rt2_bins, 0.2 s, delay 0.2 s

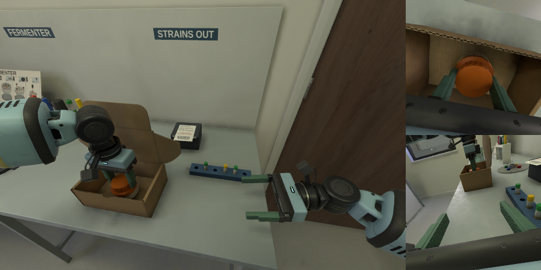R 458 -121 898, 10 98 -18, 100 -10 0, 94. L 515 245 883, 0 0 -100, 18 98 0, 57. Base. Head 0 36. Camera 218 0 1275, 81 0 -59, 0 -100 0

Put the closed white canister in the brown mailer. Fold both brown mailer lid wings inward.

0 128 128 128 128 128 128 37 128 128 126 128 128 128 153 128 128 128 128 128
